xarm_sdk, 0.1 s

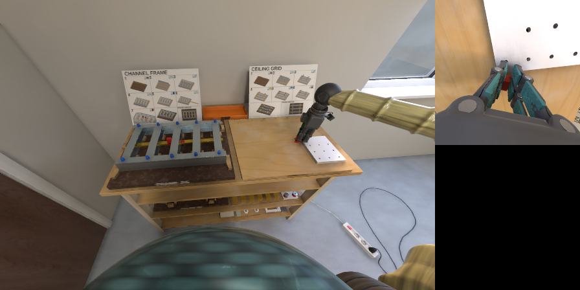R 679 -438 47, 0 0 -100, -95 32 0, 13. Base. Head 0 46. Camera 131 -1 553, 70 0 -72, 0 -100 0
arm.set_servo_cartesian([678.6, -437.7, 47.2, 179.9, 0.2, -108.4])
arm.set_gripper_position(99)
base.move(0.0, 0.0, 0.0)
head.move(0.0, 45.8)

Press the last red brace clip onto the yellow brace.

arm.set_servo_cartesian([678.7, -437.1, 52.9, 180.0, 0.2, -108.4])
arm.set_gripper_position(2)
